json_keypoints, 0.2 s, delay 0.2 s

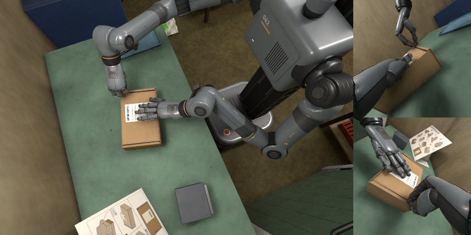R 656 -117 897, -1 -4 -100, 35 94 -4, 0, tips 15 41 122, 24 51 124, 6 51 125, -13 51 121. L 547 18 839, 26 -11 -96, -89 36 -28, 29, tips 58 -103 74, 33 -142 97, 6 -154 100, -22 -144 97. Base. Camera 579 294 1657, -10 -28 -96, -93 36 -1
{"right": {"points": [656.5, -112.4, 1016.6, 652.2, -126.4, 897.0, 659.1, -107.7, 896.3], "thumb": [14.8, 41.0, 122.1], "index": [23.9, 51.2, 124.1], "middle": [5.6, 51.0, 124.8], "ring": [-12.9, 51.4, 121.3]}, "left": {"points": [516.2, 31.6, 953.8, 525.9, 26.9, 831.8, 569.0, 9.2, 845.6], "thumb": [57.8, -103.1, 73.9], "index": [33.3, -142.3, 97.4], "middle": [5.6, -153.9, 99.6], "ring": [-21.9, -144.3, 97.3]}, "base": [0.0, 0.0, 0.000]}

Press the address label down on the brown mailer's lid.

{"right": {"points": [657.4, -113.6, 1007.1, 652.2, -128.6, 887.7, 659.2, -109.9, 886.7], "thumb": [14.2, 42.7, 121.1], "index": [23.9, 51.9, 124.7], "ring": [-12.6, 52.3, 121.3]}, "left": {"points": [489.2, 38.5, 949.3, 497.4, 34.5, 827.3, 539.3, 17.3, 839.8], "index": [33.3, -143.2, 94.4], "middle": [5.6, -151.8, 102.1], "ring": [-21.9, -147.3, 91.2]}}
